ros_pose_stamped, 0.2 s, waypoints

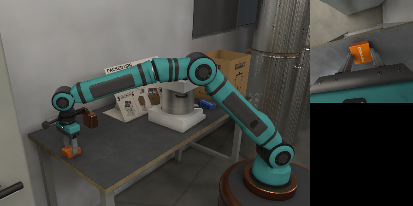R 725 685 29, 0 0 -100, 99 -11 0, 51. Base. Camera -159 1285 646, 55 -74 -38, -80 -59 0
pose: {position: {x: 0.7247, y: 0.6851, z: 0.0289}, orientation: {x: -0.744, y: -0.668, z: 0.001, w: 0.001}}
gripper: {position: 0.0509}
base: {forward: 0.0000, left: 0.0000, turn_left: 0.000}

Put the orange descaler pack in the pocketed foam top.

pose: {position: {x: 0.7247, y: 0.6853, z: 0.0359}, orientation: {x: -0.744, y: -0.668, z: 0.005, w: -0.001}}
gripper: {position: 0.0411}
base: {forward: -0.0001, left: -0.0001, turn_left: 0.000}
